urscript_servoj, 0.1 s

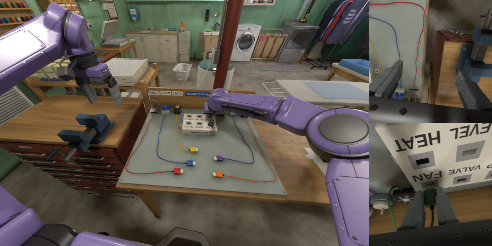R joints 119 7 48 69 -63 -53 69, 700 -43 75, 57 5 -82, -9 100 -1, 23. L joints 153 57 52 89 68 138 154, 462 362 276, 0 0 -100, 0 100 0, 94. Torso joints 663. Base. Camera 132 14 525, 72 12 -69, 17 -99 0
servoj([2.0753, 0.1166, 0.8310, 1.2113, -1.0986, -0.9235, 1.2017]) # right
rq_move(193) # right
servoj([2.6621, 0.9908, 0.9009, 1.5542, 1.1890, 2.4021, 2.6816]) # left
rq_move(0) # left
set_torso([0.663])
set_base([0.000, 0.000, 0.0000])

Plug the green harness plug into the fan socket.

servoj([2.0669, 0.1123, 0.8214, 1.2123, -1.1088, -0.9078, 1.2068]) # right
rq_move(254) # right
set_base([0.000, 0.000, 0.0002])
